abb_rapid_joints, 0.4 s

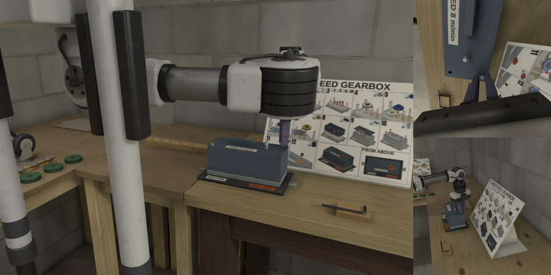R joints 91 90 -87 107 91 -92 83, 625 -295 115, 1 0 -100, 92 38 1, 14. Torso joints 640. Base. Camera -237 -459 399, 86 41 -31, 42 -91 -1
MoveAbsJ [91.1,89.7,-87.1,107.1,90.6,-92.4,83.4], vmax, fine, tool0;
g_MoveTo 14.5;
Set_torso [639.6];
Set_base [0.0,0.0,0.0];

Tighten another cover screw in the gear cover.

MoveAbsJ [91.1,89.8,-86.9,107.1,90.7,-92.6,83.5], vmax, fine, tool0;
g_MoveTo 0.5;
Set_base [0.1,0.0,0.0];
